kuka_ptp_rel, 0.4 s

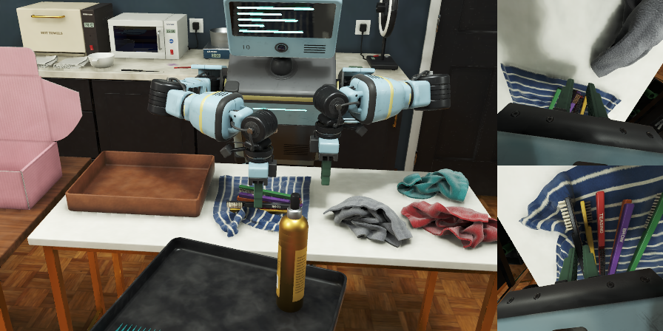R joints 140 14 -99 81 104 -86 -28, 568 -37 851, 1 0 -100, -100 -5 -1, 11. L joints 147 33 -98 102 108 -90 -22, 508 135 899, 0 1 -100, 100 0 0, 24. Torso joints 260. Base. Camera 1674 38 1477, -90 -8 -43, -9 100 1

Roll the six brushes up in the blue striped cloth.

R: PTP_REL {A1 -1.30, A2 -1.31, A3 0.20, A4 -7.21, A5 -0.69, A6 -0.88, A7 -6.83}
R: GRIP(9.0)
L: PTP_REL {A1 -1.78, A2 -6.19, A3 -0.68, A4 -10.84, A5 -0.77, A6 0.04, A7 -4.71}
L: GRIP(19.3)
